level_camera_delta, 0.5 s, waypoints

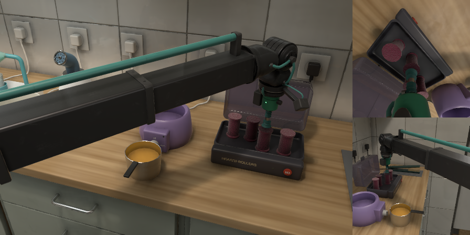R 238 451 722, 2 100 1, -73 2 -68, 40. Camera 555, 1 51 86, 100 -1 0

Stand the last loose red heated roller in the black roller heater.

R475430485523500462500
